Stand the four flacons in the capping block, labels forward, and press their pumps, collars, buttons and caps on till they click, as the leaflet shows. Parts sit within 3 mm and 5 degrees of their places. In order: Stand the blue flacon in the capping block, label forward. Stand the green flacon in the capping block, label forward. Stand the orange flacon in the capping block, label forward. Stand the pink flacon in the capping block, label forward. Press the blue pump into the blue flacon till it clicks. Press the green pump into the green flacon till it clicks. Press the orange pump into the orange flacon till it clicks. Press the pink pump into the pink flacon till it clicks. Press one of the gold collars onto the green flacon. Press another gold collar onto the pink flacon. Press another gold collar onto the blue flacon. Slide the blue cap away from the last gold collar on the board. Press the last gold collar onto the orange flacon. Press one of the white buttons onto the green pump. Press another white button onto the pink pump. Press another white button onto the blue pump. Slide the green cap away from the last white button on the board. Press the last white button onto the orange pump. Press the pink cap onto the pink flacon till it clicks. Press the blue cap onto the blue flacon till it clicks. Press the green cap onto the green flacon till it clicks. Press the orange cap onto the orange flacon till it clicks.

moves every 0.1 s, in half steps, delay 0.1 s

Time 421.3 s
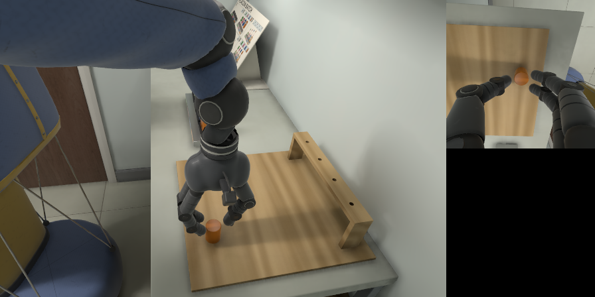C539 R503621337500600499402500482034t500471676i515528678m485528678e430498264

R497520500t500505500i500495500m500495500
R496512501t500505500i500495500m500495500
Rt500505500i500495500m500495500
Rt500499500i500499500m500495500
Rt500503499i500498499m500498499
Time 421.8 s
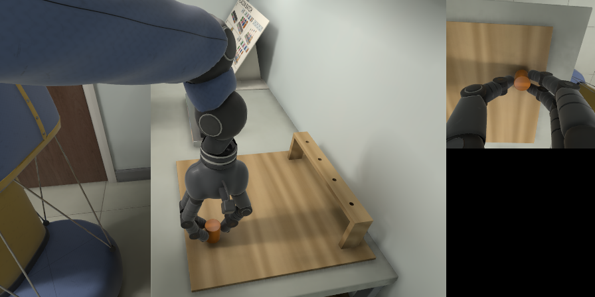C539 R503625337500600499402500482024t500476677i515523678m485522678e432501264

Rt500509497i500493498m500494498
Rt500515495i500490497m500491497
Rt500511496i500492497m500493497
Rt500511496i500491497m500492497
hold
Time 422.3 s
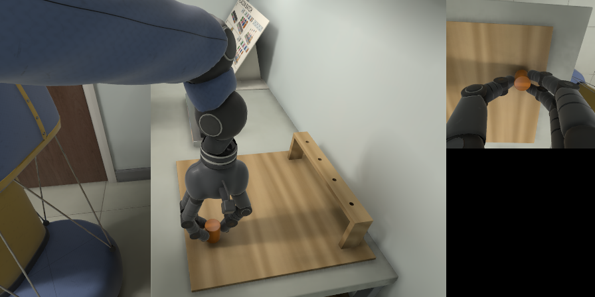C539 R503625337500600499402500482021t500478676i515522678m485521678e432501264

R498494504m500491497
R499478517t500511496i500490497
R498460534t500512496
R495450561500500500500e509472535
R490450583m500490497e518470548
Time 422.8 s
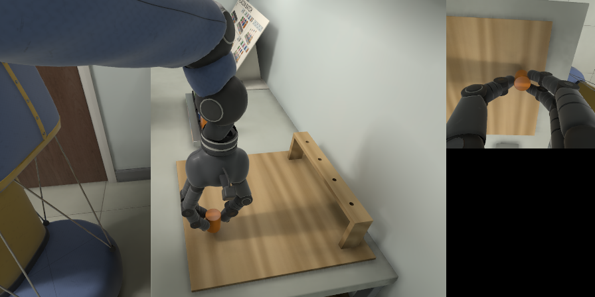C539 R503619342500600500402500482021t500478676i515522678m485521678e432499266

R490454594i500489497e525474555
R491458599t500513496e528476556
R491460601t500514495m500489497e529478560
R489460600t500515494i500488496m500489496e527478561
R491460599e524480561
